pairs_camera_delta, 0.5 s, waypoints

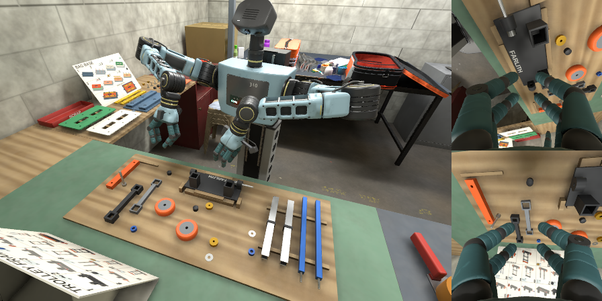R -240 -35 816, -26 91 31, 92 33 -22, 32, tips 19 -24 131, 19 24 131, -19 24 131, -19 -24 131. L -8 30 795, -35 71 61, -56 37 -74, 23, tips 19 20 131, 19 -20 131, -19 -20 131, -19 20 131. Base. Camera 652, 3 -81 -58

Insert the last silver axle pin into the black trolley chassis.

R: position x=-54 y=+43 z=-5 rotation rx=+28.2 ry=-37.0 rz=-3.7 grip=+1 thumb thumb_x=+0 thumb_y=+0 thumb_z=+0 index index_x=+0 index_y=+1 index_z=+0 middle middle_x=+0 middle_y=+1 middle_z=+0 ring ring_x=+0 ring_y=+0 ring_z=+0 | L: position x=-12 y=-55 z=+6 rotation rx=+7.7 ry=-33.4 rz=-21.1 grip=-1 thumb thumb_x=+0 thumb_y=-1 thumb_z=+0 index index_x=+0 index_y=+1 index_z=+0 middle middle_x=+0 middle_y=+1 middle_z=+0 ring ring_x=+0 ring_y=-1 ring_z=+0 | base forward=+0 left=+0 turn_left=+0.0
